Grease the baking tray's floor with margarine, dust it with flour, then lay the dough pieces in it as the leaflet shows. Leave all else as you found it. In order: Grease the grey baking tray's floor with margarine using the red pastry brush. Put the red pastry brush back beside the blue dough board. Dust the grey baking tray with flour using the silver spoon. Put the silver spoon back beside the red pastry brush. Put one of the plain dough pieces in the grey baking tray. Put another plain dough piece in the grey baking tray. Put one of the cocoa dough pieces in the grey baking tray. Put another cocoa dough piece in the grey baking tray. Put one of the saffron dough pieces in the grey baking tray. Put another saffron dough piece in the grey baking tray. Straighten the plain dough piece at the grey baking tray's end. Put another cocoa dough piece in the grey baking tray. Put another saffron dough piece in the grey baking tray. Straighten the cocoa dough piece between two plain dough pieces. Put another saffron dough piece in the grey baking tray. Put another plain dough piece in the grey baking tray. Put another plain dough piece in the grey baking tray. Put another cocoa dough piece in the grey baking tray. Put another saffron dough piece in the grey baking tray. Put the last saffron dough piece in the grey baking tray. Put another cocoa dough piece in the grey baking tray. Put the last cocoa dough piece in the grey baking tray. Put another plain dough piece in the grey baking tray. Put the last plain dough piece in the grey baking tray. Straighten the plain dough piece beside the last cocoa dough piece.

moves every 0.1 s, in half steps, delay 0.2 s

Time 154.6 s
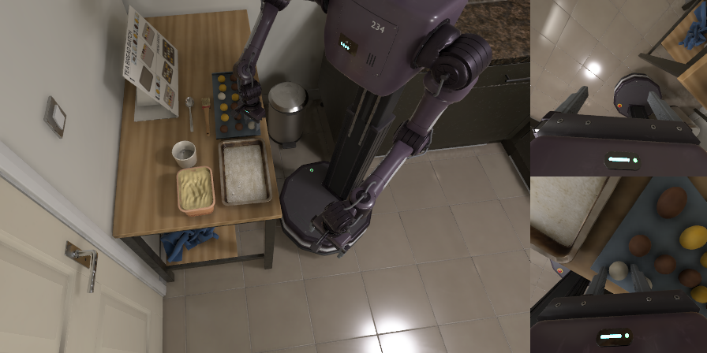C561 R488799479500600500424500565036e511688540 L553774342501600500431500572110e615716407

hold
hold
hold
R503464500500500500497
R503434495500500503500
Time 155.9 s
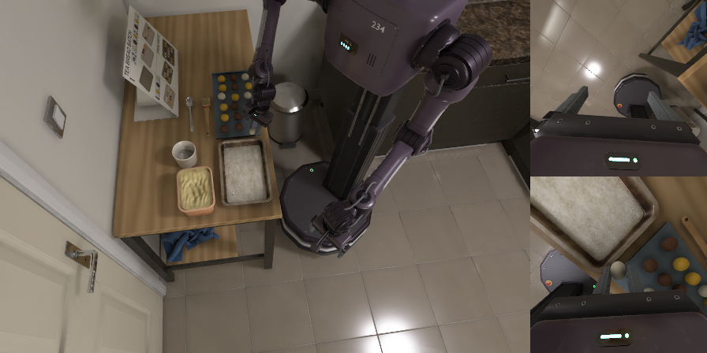C561 R489788461477597492416484552026e509686541 L553774342501600500431500572110e615716407

R483496403517472504500
R481494407520472498500
R478490407520472495500
R475490407519474491500
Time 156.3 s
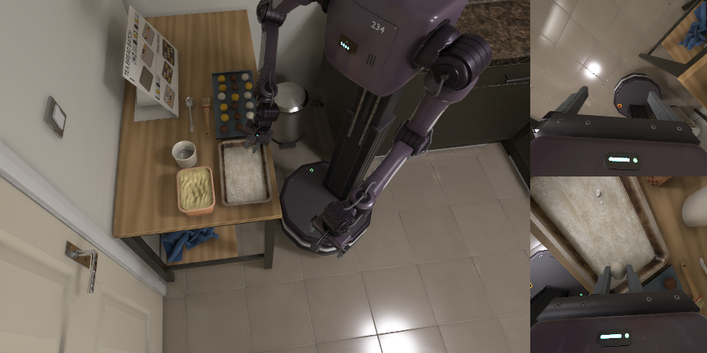C561 R486789439470595493409473532026e508699525 L553774342501600500431500572110e615716407

R475490407516474485500
R477488405512474481500
R477488408505476479500
R478494415500478476500
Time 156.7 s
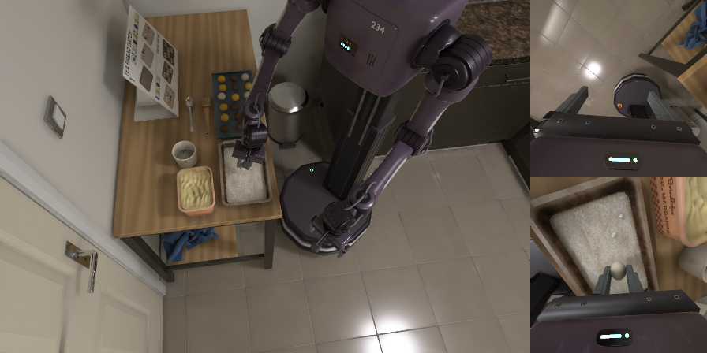C561 R480787419477597501403477508026e512711501 L553774342501600500431500572110e615716407

R483518427497480476500
R488542441497484479500
R492556470498492489500
R496556493
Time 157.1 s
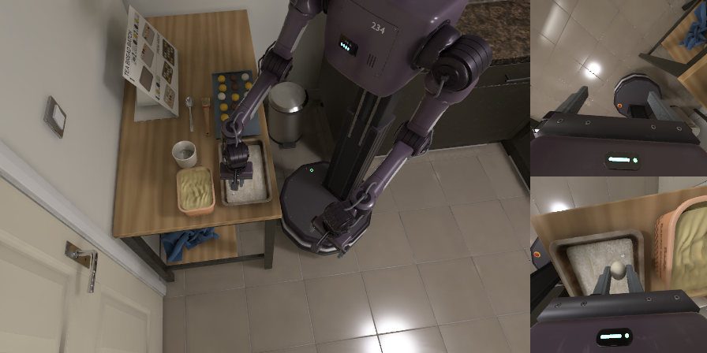C561 R475788399495600501401495490026e511711476 L553774342501600500431500572110e615716407

R498542504
R500522506500500503510
R500508506
R500502503
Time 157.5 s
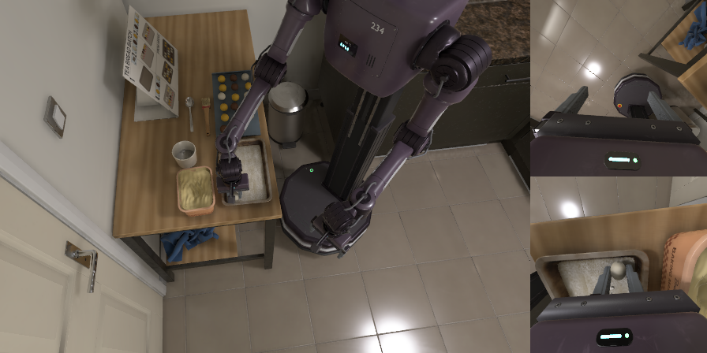C561 R474799395501600500401501487026e506707467 L553774342501600500431500572110e615716408

hold
hold
hold
hold
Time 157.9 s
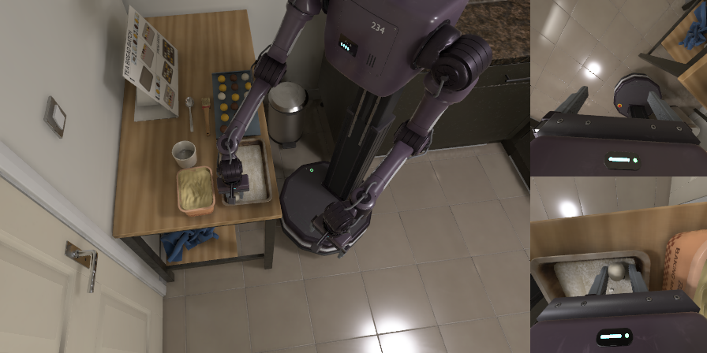C561 R474801395500600500401500486036e506707467 L553774342501600500431500572110e615716408

hold
hold
hold
hold
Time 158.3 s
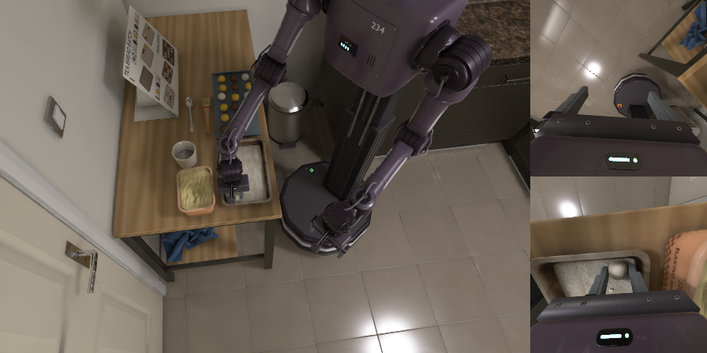C561 R474801395500600500401500486036e506707467 L553774342501600500431500572110e615716408

R501462501499500499500
R504428507
R506434540499500501500
R510456577499500501508
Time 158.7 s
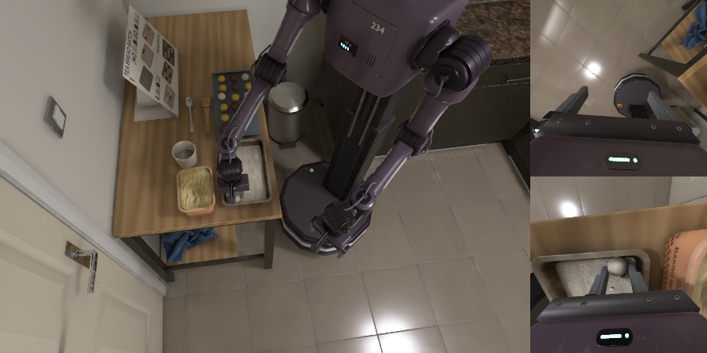C561 R474797395500600500401500486036e507708468 L553774342501600500431500572110e615716408

R510480598499502501500
R510496604500502503500
R510504607500500503500
R511506605497500503500
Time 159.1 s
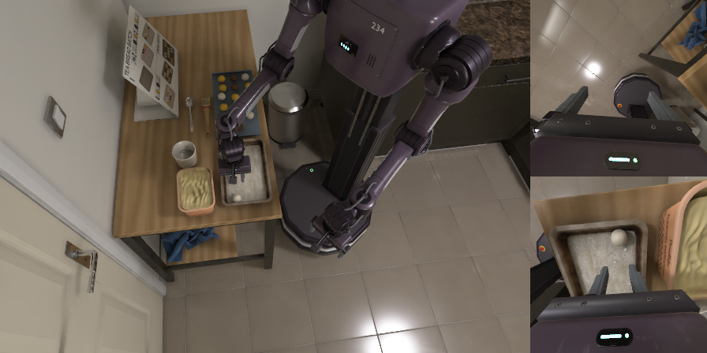C561 R476787409499600498401499487037e514713483 L553774342500600500431500572110e615716408

R511504605
R513502604500502503500
R511502603500502503500
R510500604500500503500
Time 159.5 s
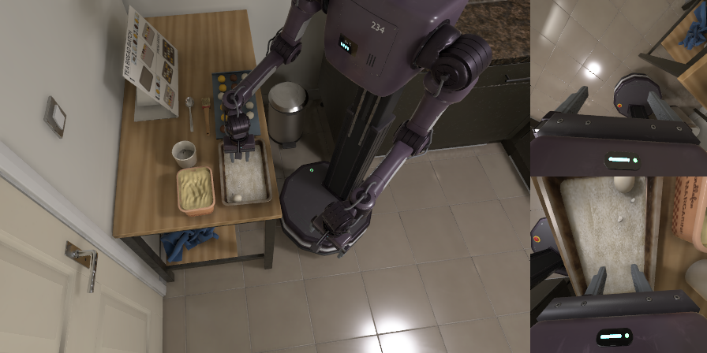C561 R478788432497600497401496488044e521713503 L553774342501600500431500572110e615716408

R510496604500500503500
R510494604501502501500
R510490604
R510486604503502500500
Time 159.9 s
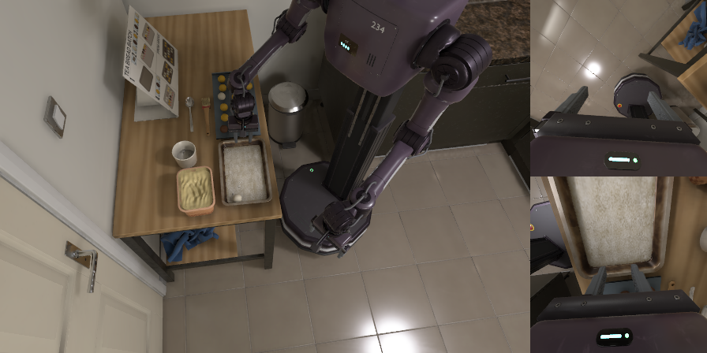C561 R480788455494600496401494488044e526706524 L553774342501600500431500572110e615716407

R511484603503502497500
R511484603502502496500
R511484603502504496500e529452547
R512486600503504495500e529456538
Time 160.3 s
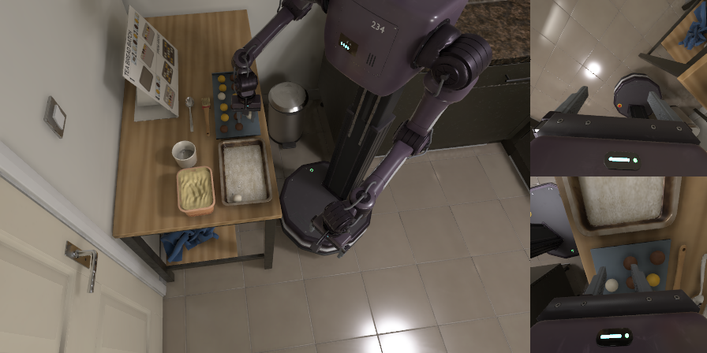C561 R482785478495600498401495490044e530695540 L553774342501600500431500572110e615716407

R512504594503502495500
R510524583502502496500
R506520548
hold
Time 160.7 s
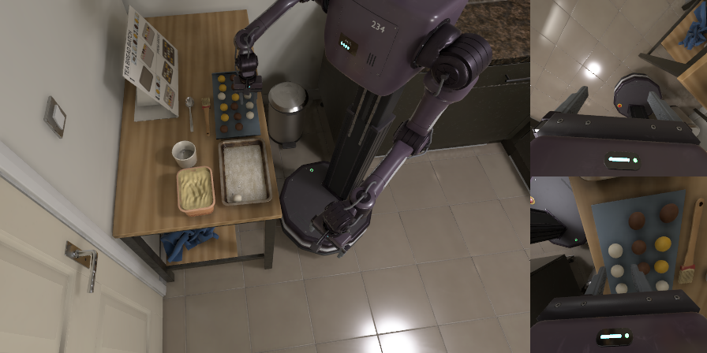C561 R484784500499600499400499492044e536684549 L553774342501600500431500572110e614716407

hold
hold
hold
hold
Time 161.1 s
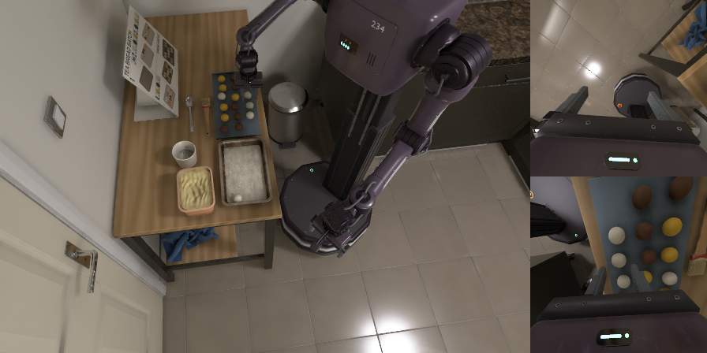C561 R484786506500600500400500493044e538683550 L553774342501600500431500572110e614716407

hold
hold
hold
R503538500
R503574500
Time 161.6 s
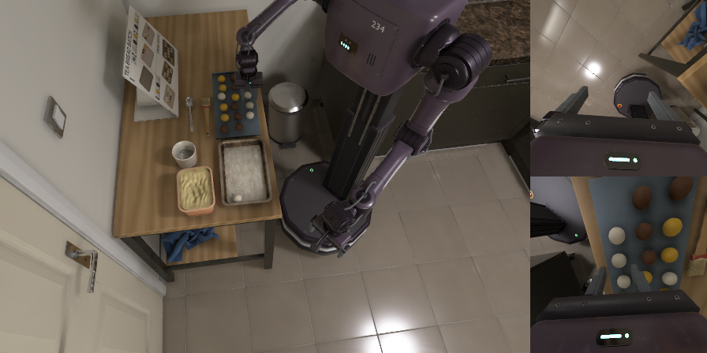C561 R484786506500600500400500493044e538683550 L553774342501600500431500572110e614716407

R504562502
R501532501
R503512500500500500500
R503502500
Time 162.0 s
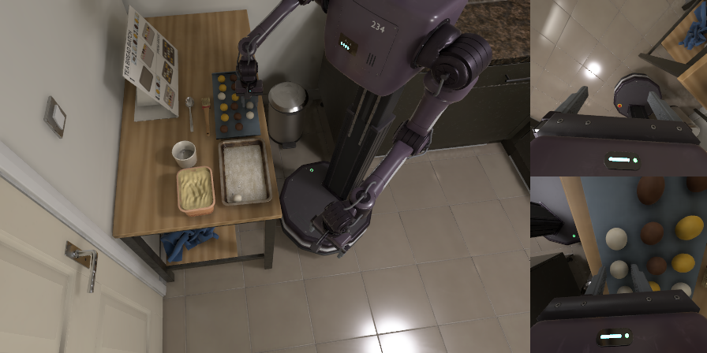C561 R484798507500600500400500492044e536687547 L553774342501600500431500572110e614716407

hold
R503498500500500500481
hold
hold
hold
